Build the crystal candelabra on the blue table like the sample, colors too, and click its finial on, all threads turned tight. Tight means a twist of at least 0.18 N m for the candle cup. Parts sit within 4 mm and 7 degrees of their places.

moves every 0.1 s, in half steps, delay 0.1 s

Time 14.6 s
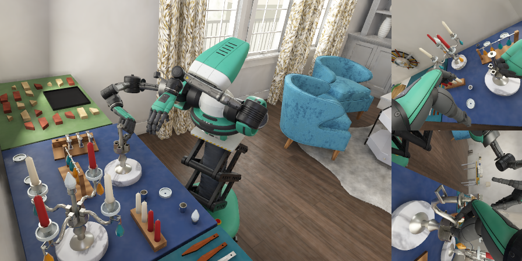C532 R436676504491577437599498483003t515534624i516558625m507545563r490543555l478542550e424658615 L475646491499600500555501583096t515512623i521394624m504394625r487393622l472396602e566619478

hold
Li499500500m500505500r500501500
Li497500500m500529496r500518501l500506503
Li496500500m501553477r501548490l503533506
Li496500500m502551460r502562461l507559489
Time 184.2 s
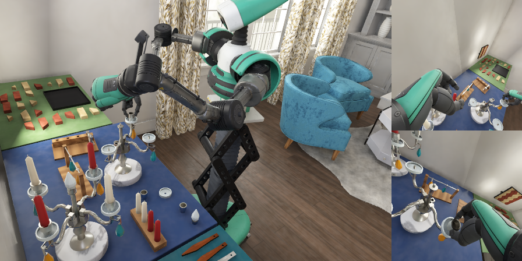C532 R440659528500600495405498468013t514527624i516565625m506545563r490543556l478541551e466587622 L450585420491571569599501511014t515474624i516432626m506457574r490460566l479461559e533599432

R502498501501532498500t508533486e493496472
R500498500501532498500
R499498502500530500500
R501500503501530498500
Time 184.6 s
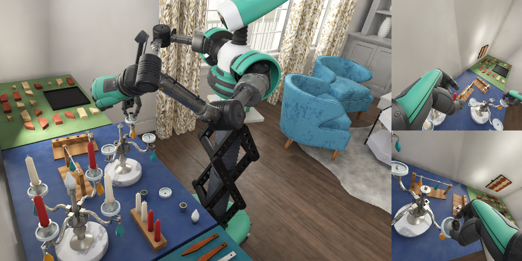C532 R440658528500600495401499489013t514527624i516565625m506545563r490543556l478541551e464587616 L450585420492571569599501511014t515474624i516432626m506457574r490460566l479461559e533598432

R501500503501524498500
R499500502500516500500
R499500502500512500500
R501498503500512500500
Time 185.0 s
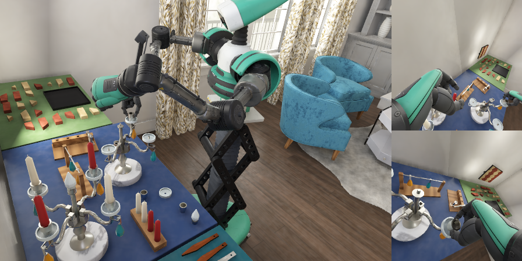C532 R440659528500600495400500504012t513527624i517565625m506545563r490543556l478541551e464589613 L450585420491571569599501511014t515474624i516432626m506457574r490460566l479461559e533598432

R501498503500512500500
R501500503500510500500
R501500503501510498500t511533487
R501498503501510498500
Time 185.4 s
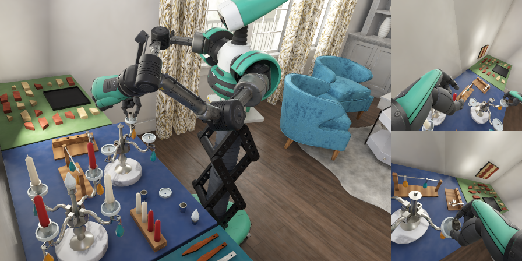C532 R440659528499600495401500511012t512527624i517565625m506545563r490543556l478541551e463589611 L450585420491571569599501511014t515474624i516432626m506457574r490460566l479461559e533598432

R501498503500512500500
R499500502500512500500
R499500502500512500500
R499500502500512500500
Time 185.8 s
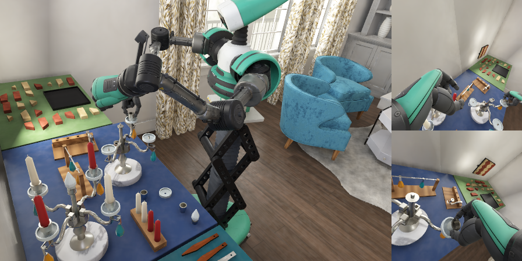C532 R440659528499600495402500518012t513527624i517564625m506545563r490543556l478541551e463590609 L450585420491571569599501511014t515474624i516432626m506457574r490460566l479461559e533598432

R499500502500512500500
R499500502500512500500t512533486
R501500503501512498500e499494491
R502500501501512498500
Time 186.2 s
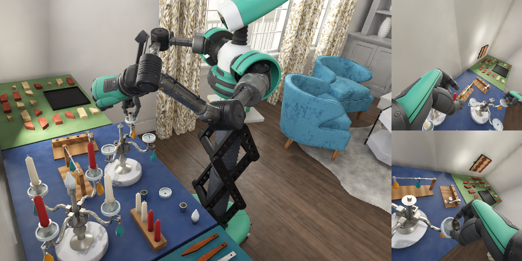C532 R440659528499600495403500525012t513527624i517564625m506545563r490543556l478541551e463590608 L451585420491571569599501511014t515474624i516432626m506457574r490460566l479461559e533598432

R500500500500512500500e499490485
R500500500500510500500
R499500502500496500500
Rt514534486
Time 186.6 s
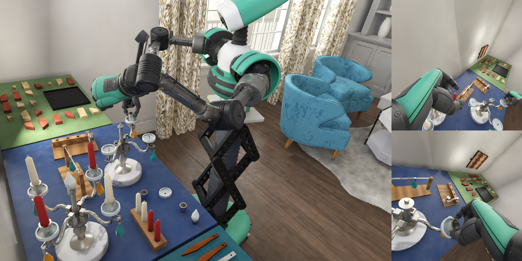C532 R440658528499600495405501531012t513527624i517564625m506545563r490543556l478541551e463588605 L451584420491571569599501511014t515474624i516432626m506457574r490460566l479461559e533598432

hold
hold
L500500500
Rt508520494i502482493
Rt501502500i500498500
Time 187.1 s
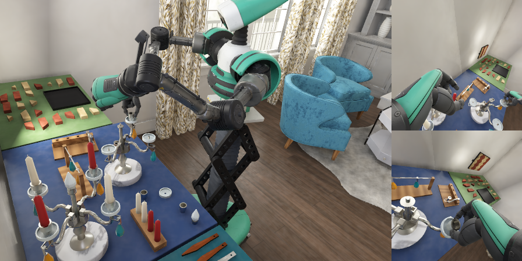C532 R440658528500600495404501528013t514527624i517564625m506545563r490543556l478541551e463588606 L451585420491571569599501511014t515474624i516432626m506457574r490460566l479461559e533599432

Rt500499500i500501500
Rt501499500i500501500
R502500501500502500500t501498500i500501500
Rt501498500i500502500
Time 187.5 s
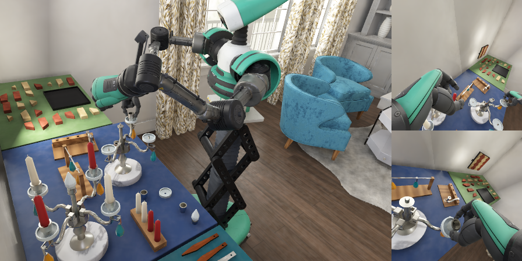C532 R440659528500600495404501528016t513525624i517567626m506545563r490543556l478541551e463588606 L450585420492571569599501511014t515474624i516432626m506457574r490460566l479461559e533599432

Rt501494500i499506500m500499504r500499502l500499502
Rt501496500i498507499m500499506r500500504l501498505
Ri498505500m500500506r500499503l500499504
Ri499501500m500500506r500498506
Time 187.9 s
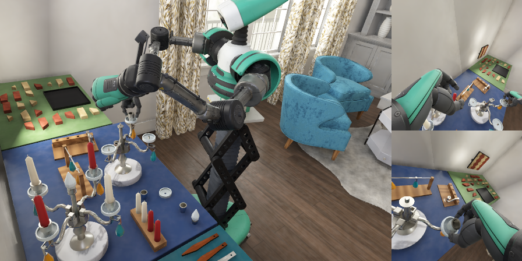C532 R440659528500600495404501529023t514520624i516574625m506543567r490542559l478540554e463588606 L451585420491571569599501511014t515474624i516432626m506457574r490460566l479461559e533599432

Rm500500505l500500502
Rm500500504r500500503
Rr500500502
Rr500500502l501500502
hold
